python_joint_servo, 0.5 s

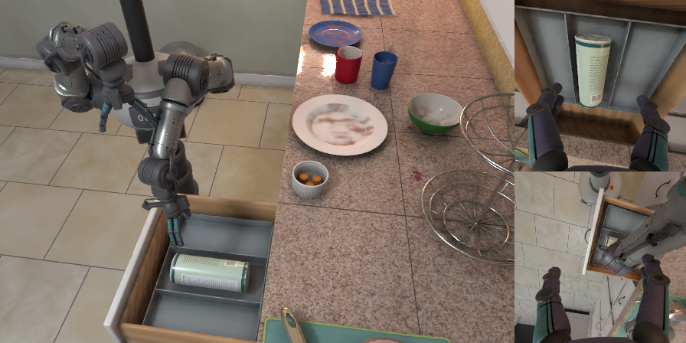R joints 150 -8 41 44 -15 -107 -55, 325 -23 449, 0 0 -100, 0 100 0, 83, tips 0 -50 96, 8 49 97, -8 49 97. L joints 131 -17 21 79 -23 -48 23, 395 41 177, 16 16 -98, -94 32 -10, 80, tips 0 46 96, 8 -45 97, -8 -45 97. Torso joints 285. Camera 990 117 970, -68 12 -73, 19 98 -2
right.servo_j([2.614, -0.134, 0.724, 0.768, -0.262, -1.875, -0.954])
right.gripper.move(0.083)
right.move_thumb(0.000, -0.050, 0.096)
right.move_index(0.008, 0.049, 0.097)
right.move_middle(-0.008, 0.049, 0.097)
left.servo_j([2.288, -0.300, 0.361, 1.386, -0.405, -0.834, 0.406])
left.gripper.move(0.080)
left.move_thumb(0.000, 0.046, 0.096)
left.move_index(0.008, -0.045, 0.097)
left.move_middle(-0.008, -0.045, 0.097)
torso.move(0.285)

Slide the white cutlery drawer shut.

right.servo_j([2.615, -0.132, 0.723, 0.776, -0.262, -1.869, -0.954])
left.servo_j([2.309, -0.417, 0.760, 1.447, -0.676, -1.024, 0.922])
left.move_thumb(0.000, 0.047, 0.096)
left.move_index(0.008, -0.046, 0.097)
torso.move(0.286)
